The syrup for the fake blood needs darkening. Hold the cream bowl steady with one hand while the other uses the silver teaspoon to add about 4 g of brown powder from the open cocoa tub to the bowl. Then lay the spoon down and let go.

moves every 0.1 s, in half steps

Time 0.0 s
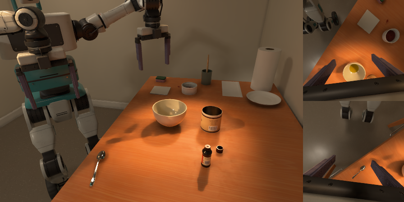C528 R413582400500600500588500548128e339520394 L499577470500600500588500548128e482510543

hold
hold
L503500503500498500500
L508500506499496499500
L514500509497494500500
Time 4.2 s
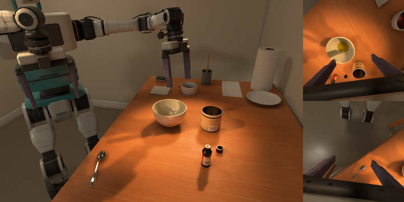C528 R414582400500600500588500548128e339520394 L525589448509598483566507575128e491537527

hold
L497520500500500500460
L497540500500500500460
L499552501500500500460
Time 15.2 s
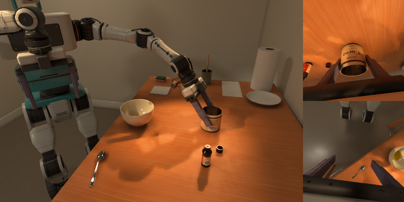C528 R414582400500600500588500548128e339520394 L558623422549582470552500585084e489552506

L500500500500500500497
hold
L500500500500500500497
hold
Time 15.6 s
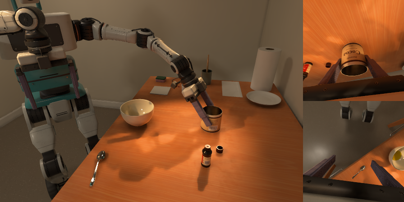C528 R414582400500600500588500548128e339520394 L558623422549582470552500585080e489552506

L499498501500500500497
L496494501
L493490504
L480490517500500500497
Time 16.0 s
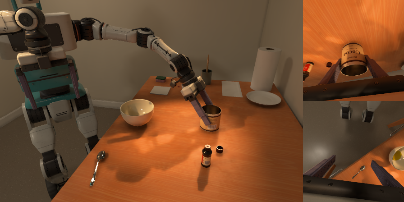C528 R414582400500600500588500548128e339520394 L556621423549582470552500585079e489551508

L463492530
L447496540
L440500544
L438502546
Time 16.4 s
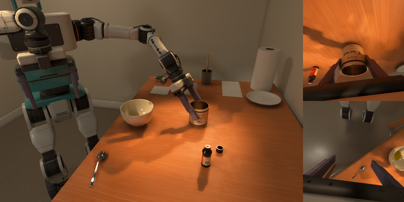C528 R414582400500600500588500548128e339520394 L545621432549582470552500585079e490549521

L438500546
L438500546
L441502546
L448504539
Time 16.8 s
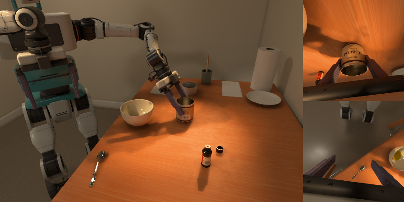C528 R414582400500600500588500548128e339520394 L532621442549582470552500585079e490547534

L460508530
L477510517
L491510506500500500530
L499506501
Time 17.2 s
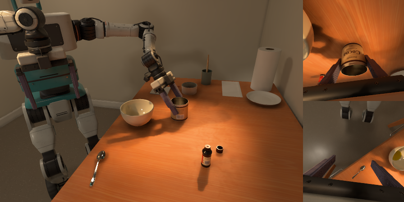C528 R414582400500600500588500548128e339520394 L527622445549582470552500586079e489547538

L500502500
hold
hold
hold
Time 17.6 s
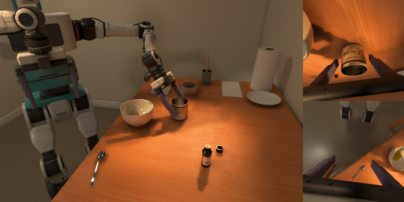C528 R414582400500600500588500548128e339520394 L527623445549582470552500586109e489547538

hold
hold
L500476500
L500450500
L500430500
